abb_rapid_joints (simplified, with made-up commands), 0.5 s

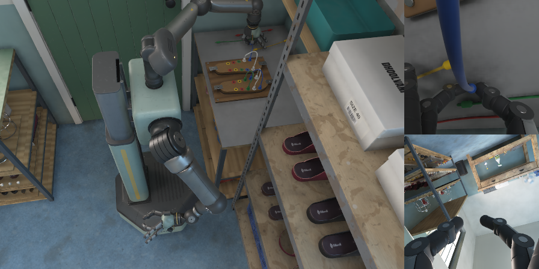R joints 37 29 -137 69 -69 41 -126, -78 -310 483, -99 9 -7, -11 -95 30, 22, tips 0 -21 145, 23 103 129, 0 19 147, -23 103 129. L joints 110 48 -123 59 -75 10 82, 643 541 810, 14 17 -98, -94 32 -8, 6, tips 0 13 144, 23 -84 143, 0 -11 146, -23 -88 141. Torso joints 551. Base. Camera 48 -843 2089, 13 52 -84, 98 -18 4
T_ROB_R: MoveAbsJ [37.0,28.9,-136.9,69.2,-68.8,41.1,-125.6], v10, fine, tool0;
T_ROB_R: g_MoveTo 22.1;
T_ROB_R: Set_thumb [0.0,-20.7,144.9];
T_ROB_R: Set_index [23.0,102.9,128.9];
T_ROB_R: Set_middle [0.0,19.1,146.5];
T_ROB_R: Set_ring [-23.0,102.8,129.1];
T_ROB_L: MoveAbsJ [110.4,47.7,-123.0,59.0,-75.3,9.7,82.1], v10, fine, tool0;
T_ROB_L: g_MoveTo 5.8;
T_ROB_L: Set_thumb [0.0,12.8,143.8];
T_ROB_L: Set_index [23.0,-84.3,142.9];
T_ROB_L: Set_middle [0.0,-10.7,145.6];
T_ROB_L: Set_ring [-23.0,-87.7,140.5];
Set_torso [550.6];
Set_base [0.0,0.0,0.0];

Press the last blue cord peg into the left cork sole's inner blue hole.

T_ROB_R: MoveAbsJ [37.0,28.8,-136.9,69.1,-68.8,41.1,-125.6], v10, fine, tool0;
T_ROB_R: Set_thumb [0.0,-20.8,144.8];
T_ROB_R: Set_index [23.0,102.9,129.0];
T_ROB_R: Set_middle [0.0,19.2,146.5];
T_ROB_R: Set_ring [-23.0,102.8,129.2];
T_ROB_L: MoveAbsJ [121.2,45.3,-126.3,65.4,-77.1,15.0,57.1], v200, fine, tool0;
T_ROB_L: g_MoveTo 0.0;
T_ROB_L: Set_thumb [0.0,-12.5,129.4];
T_ROB_L: Set_index [23.0,-88.5,140.2];
T_ROB_L: Set_middle [0.0,25.9,120.9];
T_ROB_L: Set_ring [-23.0,-80.7,144.1];
